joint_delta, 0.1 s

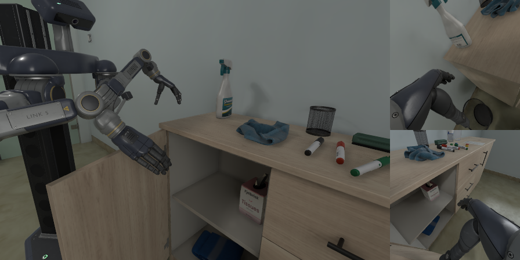R joints 88 79 -88 131 62 -61 83, 415 -223 314, 13 52 -85, 90 -41 -11, 96, tips 15 -24 116, 21 117 117, 4 118 118, -12 119 114, -28 115 93. L joints -63 86 50 126 -86 -97 -38, 389 201 430, 0 0 -100, -94 -34 0, 96, tips 15 12 123, 21 -106 124, 4 -106 125, -13 -107 122, -28 -104 102. Torso joints 321. Camera 594 -803 590, -6 96 -29, 100 7 2

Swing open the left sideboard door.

R512502491516537511486500t500500500m500499501r500500500l500500500 L500500499500500500500500
